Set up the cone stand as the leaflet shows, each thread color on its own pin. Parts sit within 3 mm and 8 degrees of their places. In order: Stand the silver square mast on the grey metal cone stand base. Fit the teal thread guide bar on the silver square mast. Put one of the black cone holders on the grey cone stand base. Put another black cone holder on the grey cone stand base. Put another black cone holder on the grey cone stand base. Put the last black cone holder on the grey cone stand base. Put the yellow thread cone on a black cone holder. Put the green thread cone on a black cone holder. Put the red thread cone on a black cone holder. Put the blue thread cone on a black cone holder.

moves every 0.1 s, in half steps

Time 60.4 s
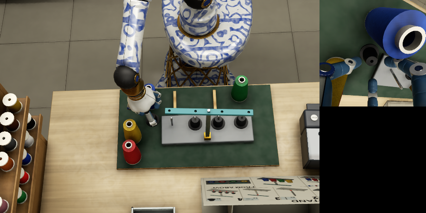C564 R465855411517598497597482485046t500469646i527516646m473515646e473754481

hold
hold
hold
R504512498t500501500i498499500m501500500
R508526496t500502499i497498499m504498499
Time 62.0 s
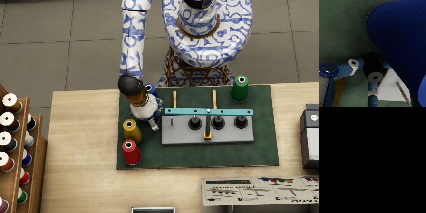C564 R466866410517599498597483485035t500475647i522513646m478512647e470758477

Rt500501500i496498500m505498500
Rt500499500i496497500m505498500
Rt500501500i500499500m501500500
Rt500505499i495497498m505497498
Rt500509497i491495495m510494495
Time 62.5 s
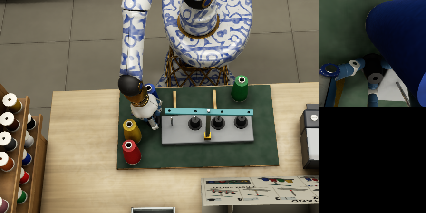C564 R466866410517599498597483485031t500476647i521511647m480511647e470758477

Rt500510496i487493494m513492493
Rt500510496m512493494
R502492500i489494495
R504476500500504500500
R504468500500510500500
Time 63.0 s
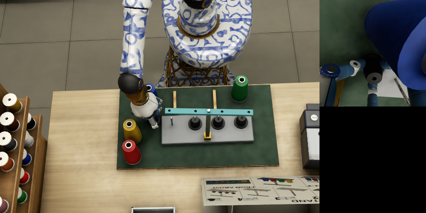C564 R467863410517599497597483483028t500478646i520510646m481510646e471757478

R504468500500518498500
R506470498500526498500
R508470498500532500500
R508470498500536500500
R508472498500538500500
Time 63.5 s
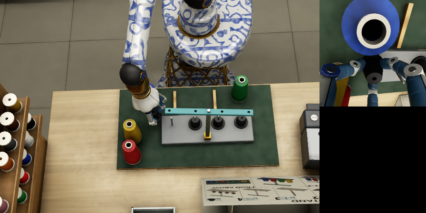C564 R469855410515598492588483457028t500478646i520510646m481510646e477752481

R510474498500536500500
R512476496502536500500
R512478496502536500500
R512480496500536500500
R514482496500536500500i488496495m512494495
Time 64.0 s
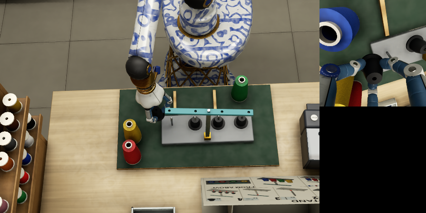C564 R472849409512599487568483429028t500478646i520510646m481510646e484748484

R516484494500536500500
R516488494500534500500
R516490496500534500500
R518490497502534500500
R518492495502536500500
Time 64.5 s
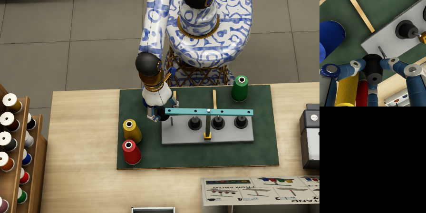C564 R476845408507599485541483410028t500478646i519511646m481511646e490746486

R520496493500536500500
R522498493500534500500
R522498493500534500500
R520498493500534500500
R516500494500528500500
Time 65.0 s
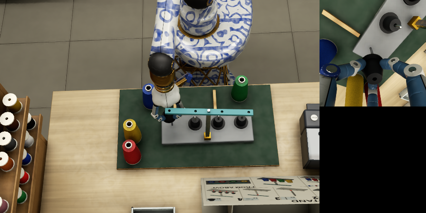C564 R482845406502599483510483402028t500478646i519511646m481511646e495745486

R512500496500520500500
R508500496500512500500
R504500498
hold
hold
R500502500502500500500
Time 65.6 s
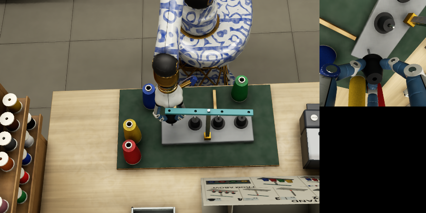C564 R483845405500599483503483401028t500478646i519511646m481511646e496745486

R502504500504502500500
R502508500506500500500
R502514500504500502500
R500520500502500502500
R500524502e486506490
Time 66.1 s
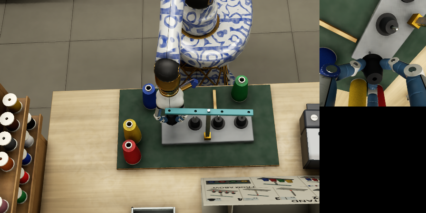C564 R484849405499599487503487401028t500478646i519511646m481511646e495746483

R500530500
R500538500
R502544500
R500542500t500509496i489495496m513495494
R500536502
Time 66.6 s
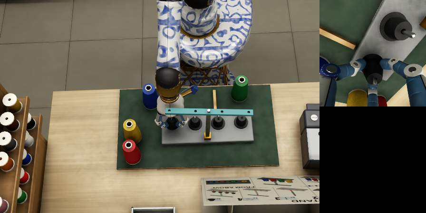C564 R484860405499599487502487401028t500478646i519511646m481511646e491749478

R502524502
R502512500
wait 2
Rt500504498i494497498m506497497
Rt500501500i500500501m501500500
R500498500t500499500i501500500m499500500
R500496500t500498500i501501500m499501500
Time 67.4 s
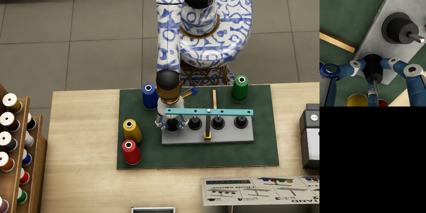C564 R484862405499599486503486401030t500478646i520512647m480512647e491749476

Rt500498500i502501500m499501500
R498494500t500497500i502502500m498501500
R494482500t500492500i507504500m493504500
R486466500498500500500t500488500i510506500m490506500
R474448499
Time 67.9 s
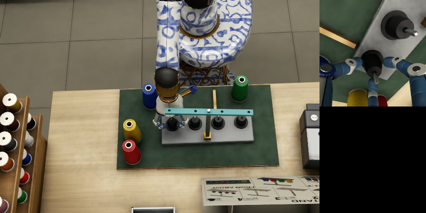C564 R482858405499599486503486401047t500468646i527516647m473516647e491748479

R462432501496500498500
R446432498496500498500m498501500
R432438494496500500500
R420450484496500500500
R417462476496500500500
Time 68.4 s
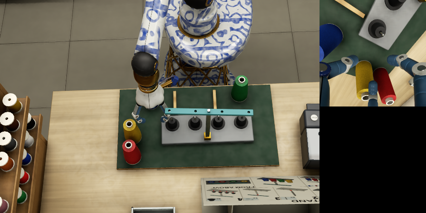C564 R469842404500598482503482402057t500463646i532519647m469519647e490747485

R419478470496500500500
R427488470496500500500
R443496476
R462500485
R482500493
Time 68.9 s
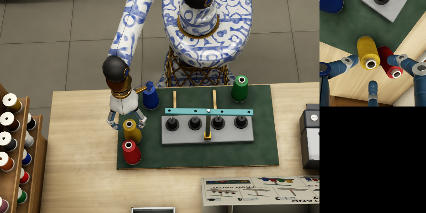C564 R449837397501598480503480402058t500463646i532519647m469519647e481751479

R496498498498500500500
hold
R500500500
R500502500t500502501i499499500m501499500
R502514500t500502500i496497499m504497499
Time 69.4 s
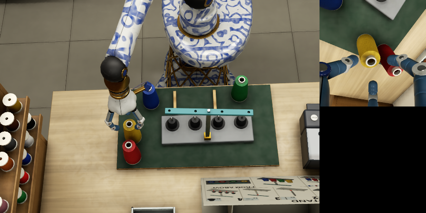C564 R449837396501598479503479402057t500463646i532519647m469519647e480752479

R502528500t500501500i499499500m501499500
R502540500
R502544500
R502538500
R502530500
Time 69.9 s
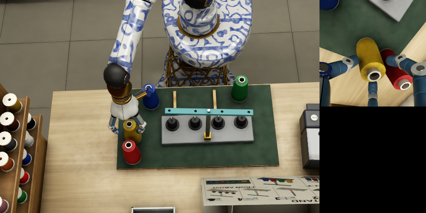C564 R449847396501598479503479402054t500465646i530517647m470518647e478753477

R500516500
hold
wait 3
Rt500502500i497499500m503498500
Rt500505500i495497500m505497500
hold
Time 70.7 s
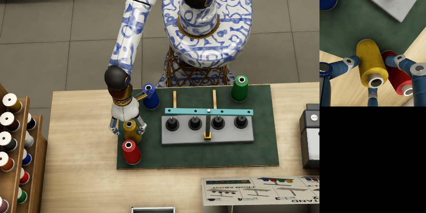C564 R449849396501598479503479402049t500467646i528516647m472516647e478754476

Rt500505500i495497500m505497500
Rt500499500i495497500m505497500
Ri500500499m505497500
R500500500t500505499i495497498m505497498
Rt500512496i487493494m512494494
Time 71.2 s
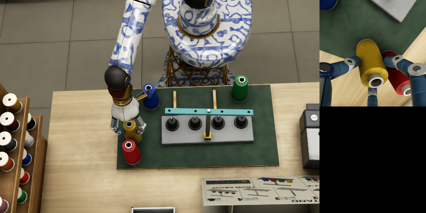C564 R449849396501598479503479402043t500468647i526514647m477513647e478754476

Rt500517494i480489491m518490490
Rt500516494i479488490m519489490
R500496500i479489491
R504478502
R512458508m519490491
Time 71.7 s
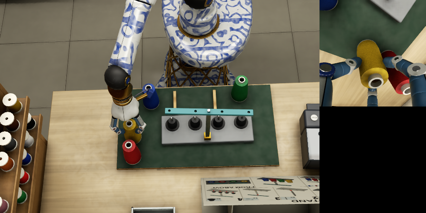C564 R450848396501598479503479402040t500470646i525514646m477512646e479753477

R531442523
R553434536
R573438540
R585450538
R597460531
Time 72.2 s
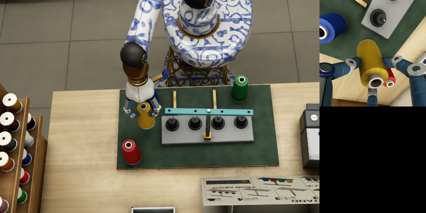C564 R465832405500598479503479402040t500470646i525514646m477512646e493745489

R603470521502500500500
R608480511
R610486503
R610492499
R612496497
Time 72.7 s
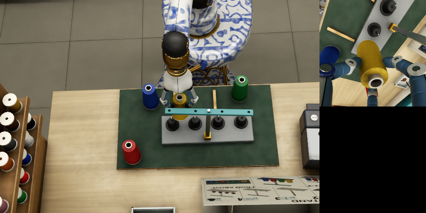C564 R494827408500598479503479402040t500470646i525514646m477512646e505741497

R610498495
R608502495i479490491m519491491
R608504495502500498500
R608502495
R606502495
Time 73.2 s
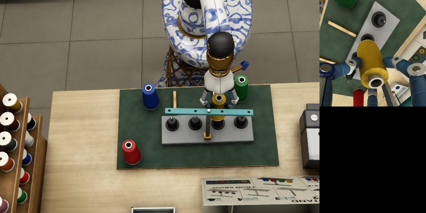C564 R524828407500598480502480402040t500471646i524514646m477513646e508742494

R596502497e499508470
R574500498
R548500497
R526500499
hold
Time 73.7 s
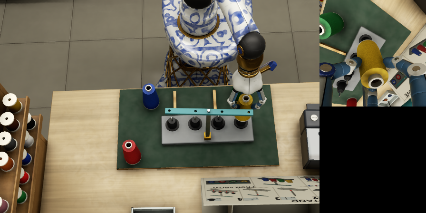C564 R541828406500598480502480402040t500471646i524514646m477513646e508743488

Rm519492492
hold
R498502500
R498512500
R496526498502500498500
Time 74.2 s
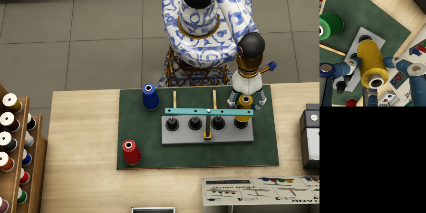C564 R541830406501598480502480402040t500471646i524514646m477513646e508743488

R498538498
R498544500
R500546502
R500544500
R500536500
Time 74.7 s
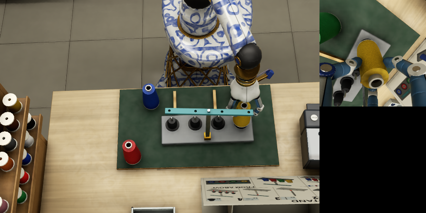C564 R541842406501598481502481402040t500471646i524514646m477513646e507745482

R500526502
R500514502
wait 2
Rt500511496i484492494m515494494
R498500500t500504499i494497498m505498498
Rt500499500i501500500m499500500
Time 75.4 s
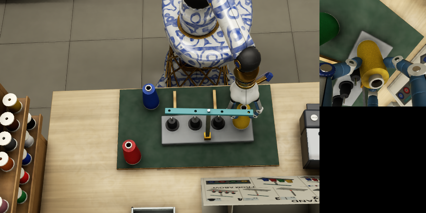C564 R541845406502598480502480402041t500471646i525515646m477514646e506746481

R498496498t500499500i501500500m499500500
R500482500t500498500i501501500m499501500
R500466504t500498500i501501500m498501500
R499454522t500494500i504503500m494504500
R499454544t500495500i505503500m493504500
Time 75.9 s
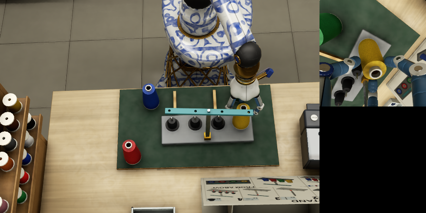C564 R541840407502598480502480402046t500468646i527516647m475515647e507744486

R500468570498500502500
R501488586
R503504586
R502512576502502500500
R502512558
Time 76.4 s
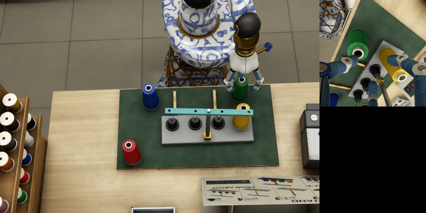C564 R541836427501598479502479402058t500463646i532519647m468519647e515741511

R503510540500500500500
R501506520
R500502506502500500500
hold
hold
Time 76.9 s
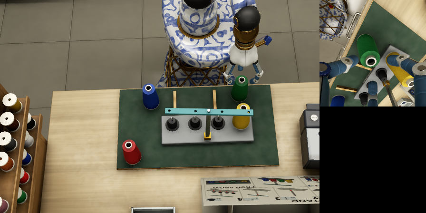C564 R542838434500598479502479402058t500463646i532519647m468519647e517741516

R500514500t500502500i499499500m501499500
R500530498t500503500i495497499m505497499
R500542498t500501500i499499500m501499500
R500546500
R500540500
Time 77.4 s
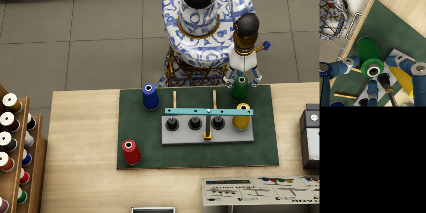C564 R542845434500598479502479402053t500465646i529517646m471517646e515741509

R502530500
R502516500
R500504500
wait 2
Rt500502500i498499500m502499500
Rt500504500i496497500m504498500
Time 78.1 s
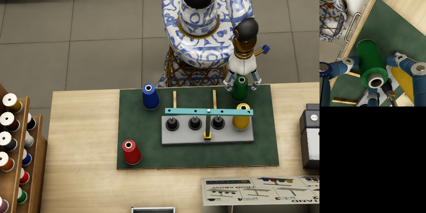C564 R542850434500598479502479402052t500466646i529517647m471517647e514741506

hold
Rt500499500i496497500m504498500
Ri496498500m504498500
Ri495498500m504498500
Ri500501500m504497500
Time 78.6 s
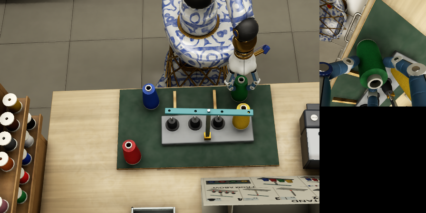C564 R542850433500598479502479402044t500466646i524514647m476514647e514741506

Ri501501500m504497500
Rt500502500i495497499m503498499
Rt500508498i487492495m510494495
Rt500514496i481489492m516491492
Rt500515495i480488490m518490491
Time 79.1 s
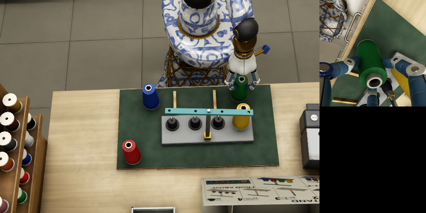C564 R542850434500598479502479402040t500467646i523513646m479511646e514741506

R500496500i481489491m517491492
R496480496
R492458490m517492492
R479440473
R463432455
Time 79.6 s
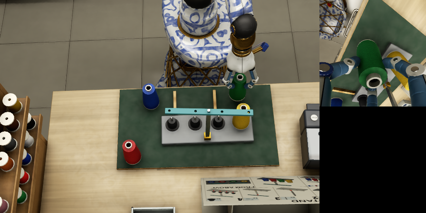C564 R539840430501598479502479402039t500468646i523513646m479511646e515741510

R452436437
R444448424
R442464418
R446476420
R460486439500500502500
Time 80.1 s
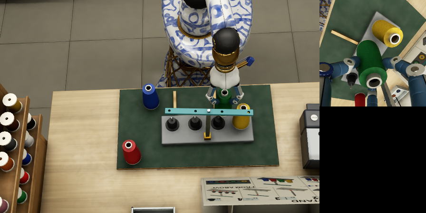C564 R524829409501598480502480402039t500468646i523513646m479511646e509741498

R473492459
R487496480
hold
hold
hold
